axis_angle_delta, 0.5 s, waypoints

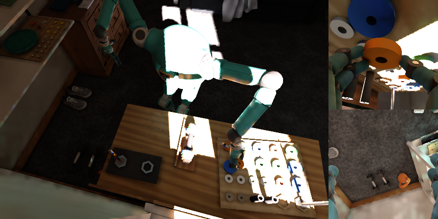R 225 -435 190, 0 -1 -100, 0 100 -1, 126, tips 0 -75 146, 12 74 147, -12 74 147. L 363 629 91, 13 46 -88, -99 14 -7, 44, tips 0 30 145, 12 -33 146, -12 -28 146. Base. Camera 775 450 1181, -37 -30 -88, -56 83 -4

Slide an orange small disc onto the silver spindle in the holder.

right position: 0.0 0.0 0.0; thumb: 0.0 0.0 0.0; index: 0.0 0.0 0.0; middle: 0.0 0.0 0.0
left position: 12.9 -13.1 6.6; rotation: 0.01 -0.01 -1.00 22.6; gripper: 2.9; thumb: 0.0 -2.4 -0.8; index: 0.0 2.4 -0.6; middle: 0.0 1.7 -0.5
